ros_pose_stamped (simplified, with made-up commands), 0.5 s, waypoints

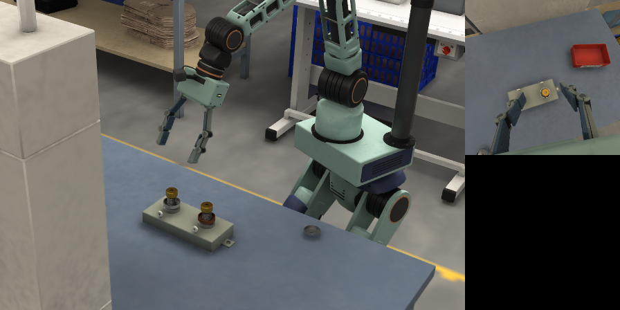R 590 44 211, 43 0 -90, 29 -95 14, 86. Base. Camera 1388 1325 1068, -52 -69 -50, -81 58 3
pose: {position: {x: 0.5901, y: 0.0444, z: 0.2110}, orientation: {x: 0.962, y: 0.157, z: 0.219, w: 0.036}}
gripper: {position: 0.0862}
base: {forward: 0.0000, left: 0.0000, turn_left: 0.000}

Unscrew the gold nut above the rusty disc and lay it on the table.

pose: {position: {x: 0.5696, y: 0.1281, z: 0.1249}, orientation: {x: 0.998, y: 0.069, z: 0.010, w: 0.002}}
gripper: {position: 0.0447}
base: {forward: -0.0001, left: 0.0000, turn_left: 0.000}
